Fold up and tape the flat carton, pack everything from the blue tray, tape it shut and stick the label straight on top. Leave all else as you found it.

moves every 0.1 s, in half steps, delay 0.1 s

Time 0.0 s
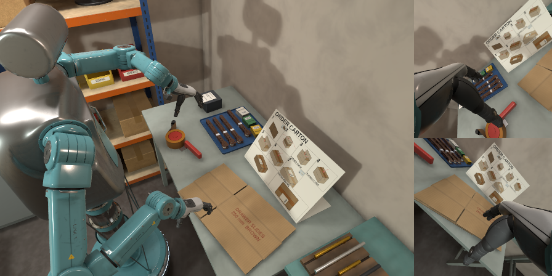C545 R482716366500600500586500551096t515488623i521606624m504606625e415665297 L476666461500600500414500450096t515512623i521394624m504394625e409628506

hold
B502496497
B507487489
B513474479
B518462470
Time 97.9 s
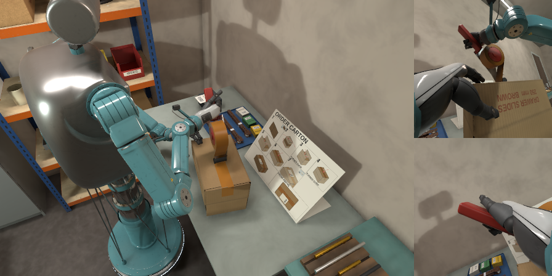C545 R502662470517521596594469490000t565596579i521541577m505541568e471669355 L478712449561536429438578486076t515498625i521408626m505405625e382676506

R483530579486500497500 Lm498508500
R484534577483500496500
R483536575483500496500 Lm499509500
R483538575483500496500
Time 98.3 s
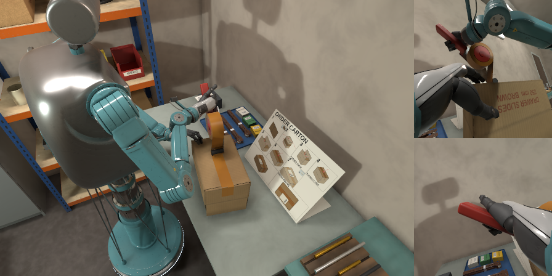C545 R499669486518533593593464495000t565596579i521541577m505541568e471674372 L478712449561536429439578486076t515498625i521408626m504406625e383676506

R483540575481500496500 Lm499509500
R485540574481500496500 Lm499509500
R486540571483500496500 Lm499510500
R487542567484500497500
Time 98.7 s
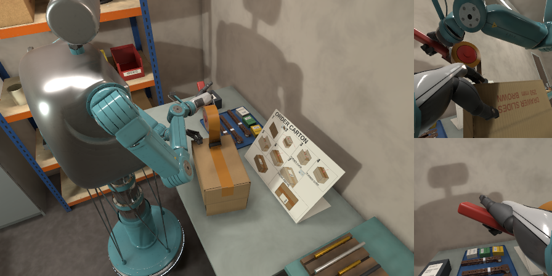C545 R495678502520547586592460501000t565596579i521541577m505541568e469675388 L478712449561536429439578486075t515498625i521408626m504406625e383676506

R487540561484500497500 Lm499510500
R489538556484500497500e491488561 Lm499510500
R491536550486500497500 Lm499511500
R492534548487500499500
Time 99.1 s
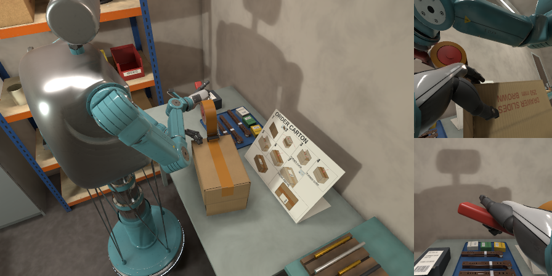C545 R492687514522559578590457507000t565596579i521541577m505541568e466673403 L479712449561536429439578486075t515498625i521408626m504407625e383676506

R491528540483496500500
R491524533481494501500e507478540
R492528524478494500500e519474533
R495532515478492500500m500502492e521476526 Lm499511500
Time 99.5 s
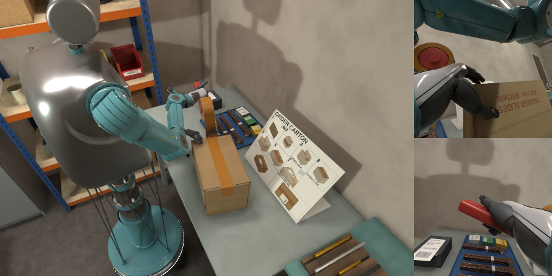C545 R490694523521569569589458515000t564596579i521541576m505541569e465669413 L479712449561536429439578486075t515498625i521409626m504407625e383676506

R500526500485494501500e518488508
R504516488492496501500
R504508481492496501500 Lm498511499
R503506484492496501500
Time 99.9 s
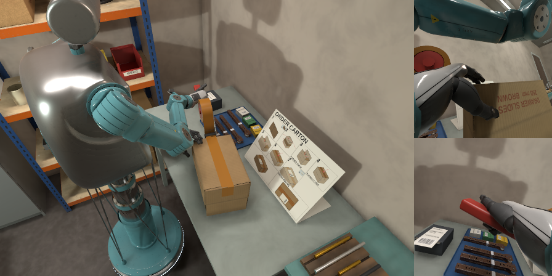C545 R490700524518575564589460522000t564597578i521541576m505541569e468667415 L479712450561535429439578486075t515498625i521409626m504408626e383677506

R503510486 Lm498511499
R505516490494500500500
R503528492
R502536495 Lm498511499
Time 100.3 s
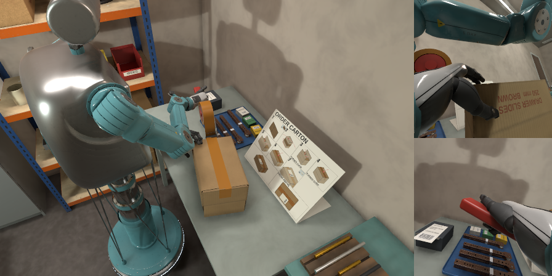C545 R490702522517576563589461524000t565597578i522541576m505541569e469668414 L479712449561536429439578487075t515498625i521409626m504408625e383677506

R503534492500500500500
R505522490504500500500
R506488483516500503500
R508454476526500507500
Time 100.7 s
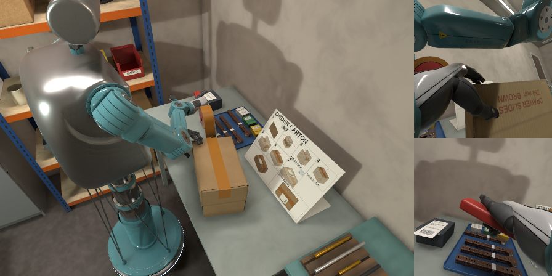C545 R490708522516575564589461524000t565597578i522541576m505541569e467669413 L479712449561536429439578487075t515498625i521408626m504408625e383677506

R509436469533500509500
R510432464535500508500
R510432460535500508500e519508442
R511434455535500508500e517506442
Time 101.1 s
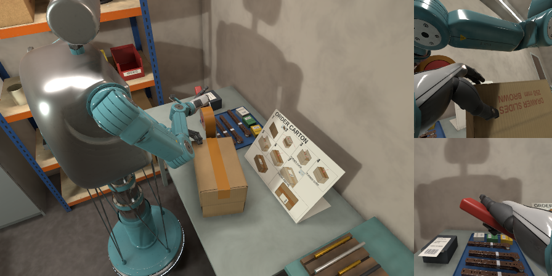C545 R491696518512559580591462515000t565597578i522541576m505541569e470671403 L479712449561536429439578487074t515498625i521409626m504408625e383676506

R514438452535502508500
R514442448534502506500
R512446448533500507500
R512452448530500506500
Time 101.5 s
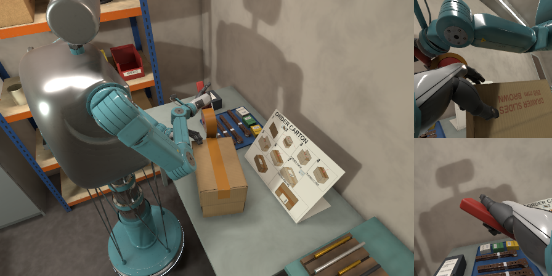C545 R493681509509535593593465504000t565597578i522541576m505541569e472673392 L479712449561536429439578487074t515498625i521408626m504408625e383676506

R512460453526500505500 Lm497511499
R510470460519500504500
R507480478511502502500
R502490499505502502500
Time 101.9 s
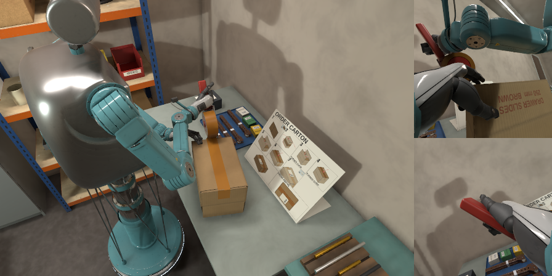C545 R495672500508514599595469497000t565597578i522541576m505541569e471674383 L479712449561536429439578487074t515498625i521409626m504408625e383676506

R496490529501504502500 Lm498511499
R492480552501506502500
R490458557501504502500e504492562
R491440548501502502500e516484554
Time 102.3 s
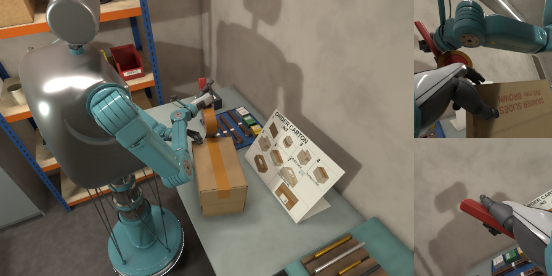C545 R494669505510508599595471492000t564597578i521541575m505541568e469675388 L479711449561535429439578487074t515498625i521409626m504408625e383676506

R494430534501502502500e516484543
R494430524501502502500
R497454514500500500500
R500482506
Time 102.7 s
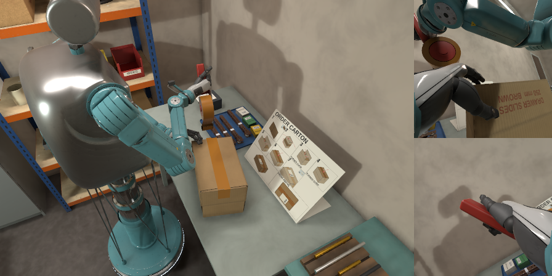C545 R492655512512505599596473490000t564597578i521541575m505541568e471672398 L479711449561535429439578487074t515498625i521408626m504408625e383676506

hold
hold
R500500500
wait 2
R500502500
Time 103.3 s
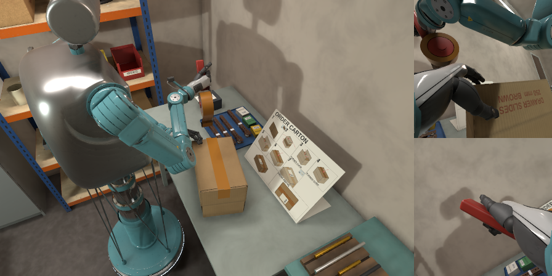C545 R492653513512504599596473490000t565597578i521541575m505541568e471672399 L479711449561535429439578486074t515498625i521408626m504408625e383676506

Lm499510499
hold
R501500502
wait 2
R521486483512496504500 L495482515502496506500t500496500i500504500m499503500
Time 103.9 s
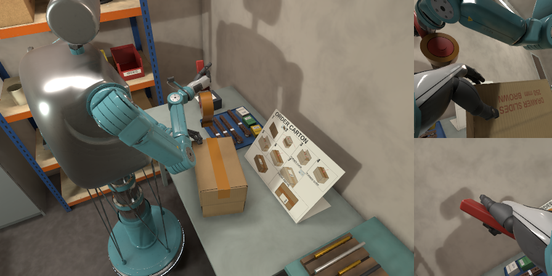C545 R492653513512504599596473490000t565597578i521541575m505541568e471672399 L479712449561536429439578486074t515498625i521408626m504408625e383676506

R542472465527492509500 L489454532504492505500t500491500i500510500m500501500
R557462453535490513500 L482440565509486501500t500490500i500511500m500498500
R560458449537488514500 L478442590515480499500t500491500i500511500
R562456449537486514500 L486442604521480499500t500492500i500505500
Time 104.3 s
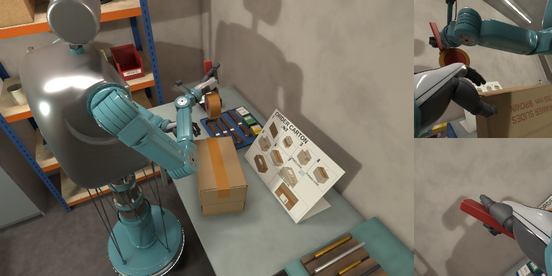C545 R501646506506484598598482491000t565597578i521541575m505541568e474672393 L476703459565540436439578486060t515489625i521419626m504409625e374675513

R561456451535484513500e530486461 L498436601525482499500t500498500i500504500m500499500
R560458454530482512500e535480463 L515428597528484500500t500498499
R555462458524482512500 L525422589529486502500t500498499i500503499m500502500
R533476475514488508500 L532414580532490505500t501485498i500511498m500507500
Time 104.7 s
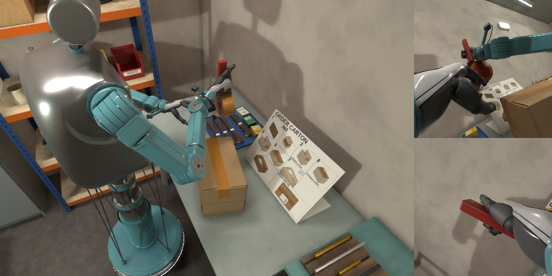C545 R513636496497460591600492500000t565597578i521541575m505541568e479669385 L477689481572551453440580493053t515485624i521424626m504409625e362670522

R512490491 L533406571534494506500t500499500i500499500m500505500
L535396559536496505500m500508500
Ri501500494m500502493 L536390549536498505500t500504501i500495501m500507500
Rm500502494 L536386538536500505500t501488498i500507499m500504500
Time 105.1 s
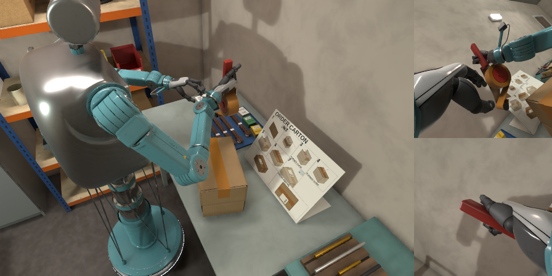C545 R516634493495455589600495503000t565596578i521541575m505541568e482668382 L484669495571564471436576511045t515481624i521425625m504417625e365662533

R500500500498500501500 L535386531538500505500t500501500i500499500
L536384521538504505500t500503500i500498500m500501500
L536382510541508508500t499508501m500504500
L540384491545514511500i500498500
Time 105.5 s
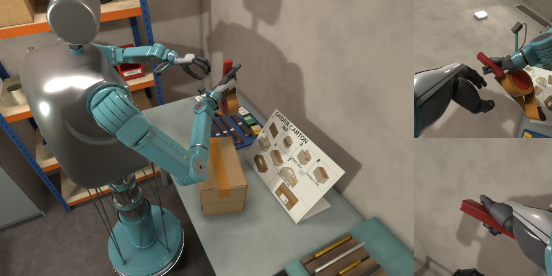C545 R516634493495455589600495503000t565596578i522541576m504541568e481668382 L492646502568572489434568532043t515480624i521425625m504420625e378646545

L542390471548520514500m500503500
L544402451551526515500
L540418438551530517500
L539432428552532519500
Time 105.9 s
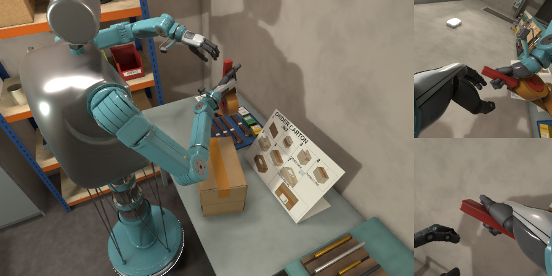C545 R516634493495455589600495503000t565596578i522541576m504541568e481668382 L501625495560580506435544563044t515483624i521424625m504423625e398620549

L536444424549532518500
L527456425544530515500
L519466433537528514500
L512478453525520510500
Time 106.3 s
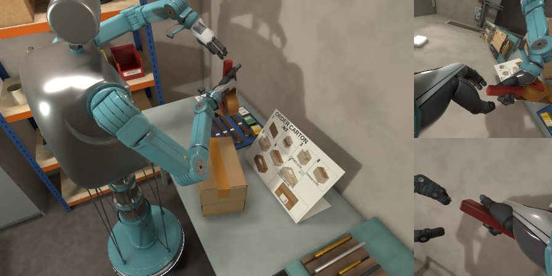C545 R516634493495455589600495503000t565596578i522541576m504541568e481668382 L507614481553582522449510585044t515483624i521424625m504423625e417600538

L506488472515510505500
L503494490507504502500
hold
hold
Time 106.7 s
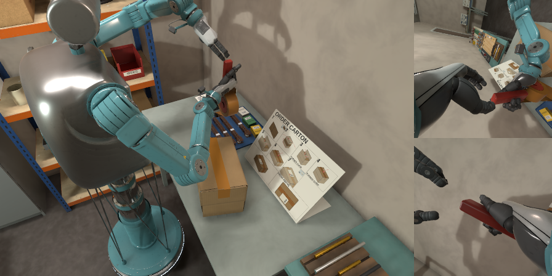C545 R516634493495455589600495503000t565596578i522541576m504541568e481668382 L508612476551582526455499589044t515483624i521424625m504423625e424593530

L500500500
hold
hold
hold
R500498500 L500502500
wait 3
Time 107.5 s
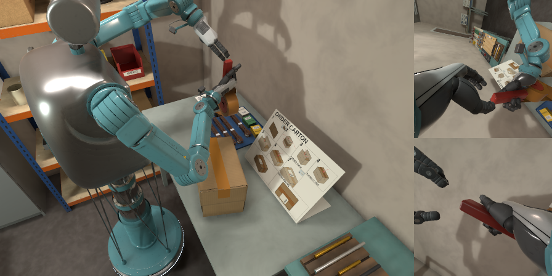C545 R516634493495455589600495503000t565596578i522541576m504541568e481668382 L509612476551582526455500589044t515483624i521424625m504423625e424594530

L513520506501504504500
L526540512502510506500
L528546513500510506500
L523540510
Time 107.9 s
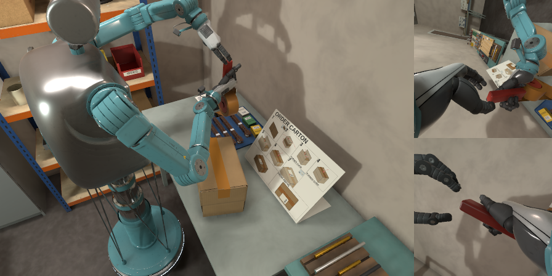C545 R516634493495455589600495503000t565596578i522541576m504541568e481668382 L512617477550583524459498591044t515483624i521424625m504423625e425596529

L519534510501502502500
L515528507
L510516505
hold
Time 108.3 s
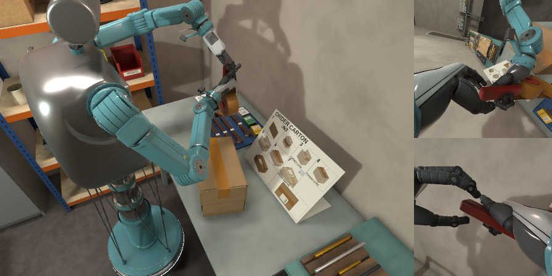C545 R516634493495455589600495503000t565596578i522541576m504541568e481668382 L516624479549584524461497592044t515483624i521424625m504423625e427600528

L500500500
Lt500497500i500503500m500503500
Lt500495500i500505500m500505500
Lt500495500m500505500
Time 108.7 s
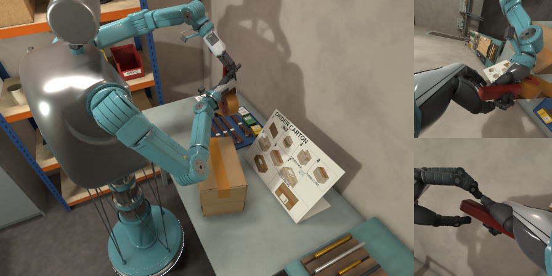C545 R516634493495455589600495503000t565596578i522541576m504541568e481668382 L516624479549584524461497592041t515482624i521425625m504425625e427601527

Lt500495500i500505500m500505500
Lt500496500i500505500m500505500
Lt500496500i500505500m500505500
Lt500496500i500505500m500505500
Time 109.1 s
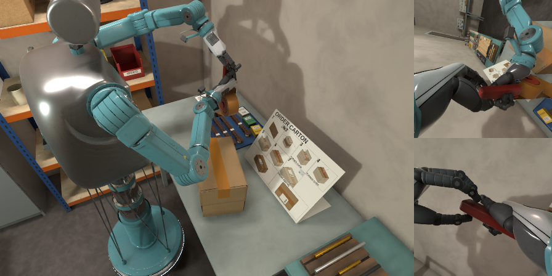C545 R516634493495455589600495503000t565596578i522541576m504541568e481668382 L516624479549584524461497592029t515476625i521432625m504432625e427601527

Lt500495500i500505500m500505500
Lt500495500i500505500m500505500
Lt500495500i500501500m500502500
R500498500 Lt500498500i500499500m500499500
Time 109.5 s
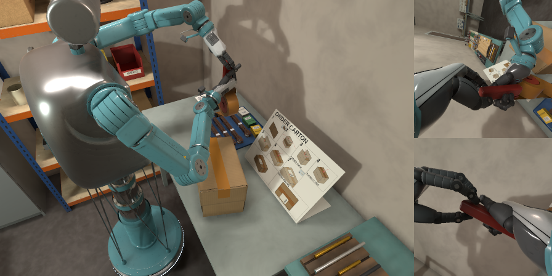C545 R516634493495455589600495503000t565596579i522541576m504541568e481668382 L516624479549584524461497592020t515471625i521436626m504436626e427601527

Lt501486496i500510497m500505498
Lt503473489i499520493m500511496
Lt505463482i499527489m501515494
Lm501514494
Ri500500496m501501497 Lt505464482m501515493
Ri500500495m501501496 Li504526489m501514494
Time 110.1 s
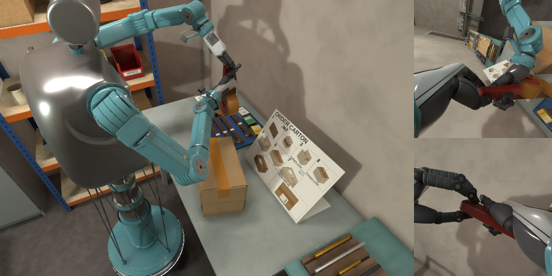C545 R516634493495455589600495503000t565596579i522541576m504541568e482668382 L516624479549584524461497592015t515468624i515438625m504438625e427601527

hold
hold
Ri501500492m500503492
Ri501501495m500503496
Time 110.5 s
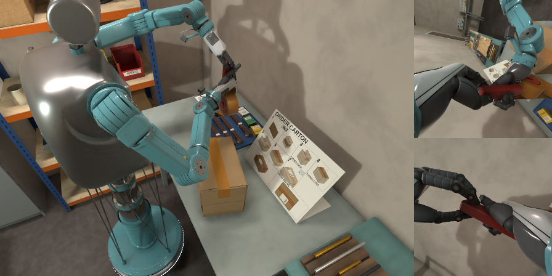C545 R516634493495455589600495503000t565596579i521541576m505540569e481668382 L516624479550584524461497592015t517468624i524438625m505438625e427601527

Ri501508507m500507511 Lt502463482i495525489
Ri501518517m500518526
Ri500521518m500524529
Ri501518512m500519519
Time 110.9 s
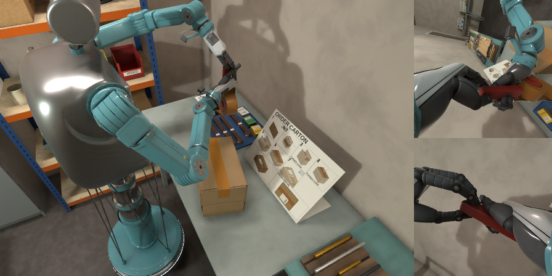C545 R516634493496455589600495502000t564596579i522548584m505547581e481668382 L516624479549584524461497592015t516469624i523439625m505437625e427601527

Rm500512509
hold
hold
R504498488i500512507m500515509
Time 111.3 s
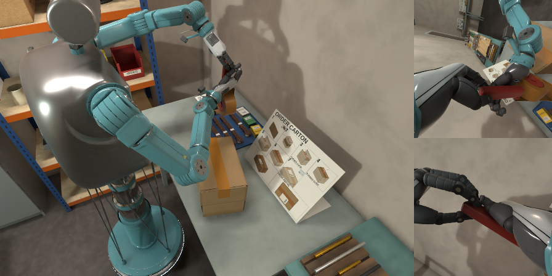C545 R516634493495456590600495503000t564596579i523566596m505567601e482668382 L516625479549584524461497592015t515468624i523439625m505437626e427601527

R513494465i500513507m500517510
R520490445i500512506
R522488440i500506503
R520488441 Lt505463482m499515493
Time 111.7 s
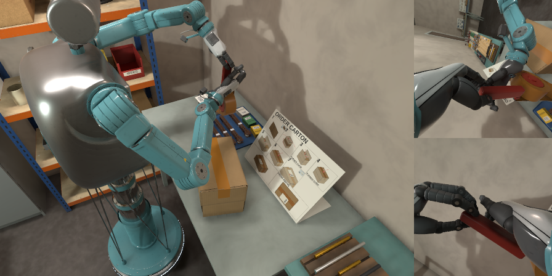C545 R518633487495456590600495503000t564596580i523578603m505583611e483667376 L516625479549584524461497592015t515468624i523439625m505437626e427601527

R521490443
R517490455
R509496477
hold
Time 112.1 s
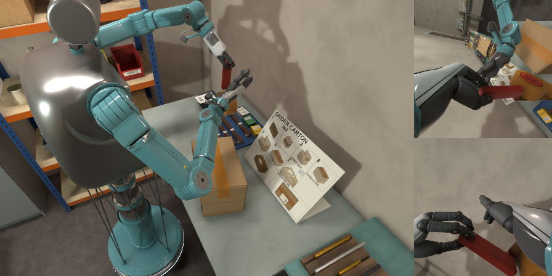C545 R523631476495456590600495503000t564596580i523581605m505584611e484663365 L516624479549584524461497592015t516468624i523439625m503437626e427601527

hold
hold
B500500499
B500496489
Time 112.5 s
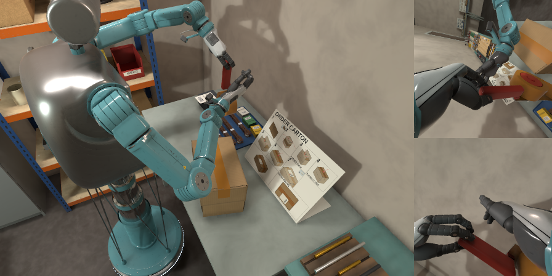C545 R523630475495456590600495503000t564596580i523581605m505584611e484663364 L516625479549584524461497592015t516468624i523439625m503437626e427601527

B500490472
B499484455
R503500492 B499481445
B499480444
